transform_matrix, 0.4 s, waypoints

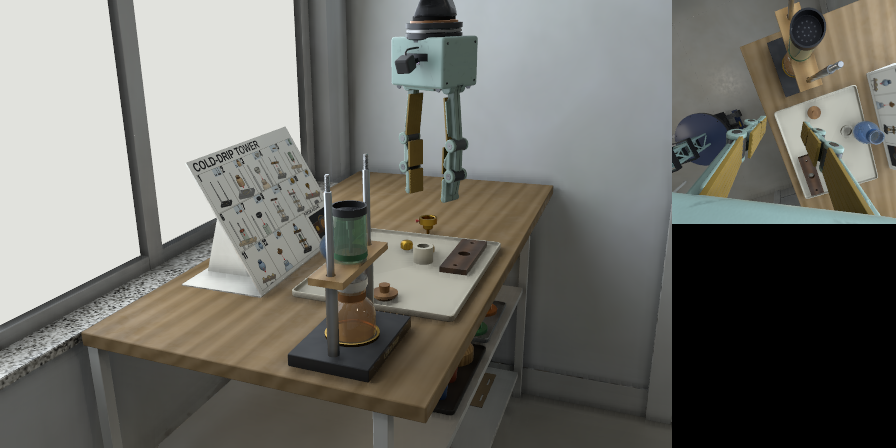R 802 87 255, 0 1 -100, 89 -46 -1, 70. Camera 482 1164 546, 40 -86 -31, -91 -41 -3
matrix: 0.462 0.887 0.000 0.802 0.887 -0.462 0.012 0.087 0.010 -0.006 -1.000 0.255; gripper: 0.070

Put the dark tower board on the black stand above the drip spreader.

matrix: 0.248 0.969 0.001 0.808 0.969 -0.248 -0.002 -0.053 -0.002 0.002 -1.000 0.189; gripper: 0.069
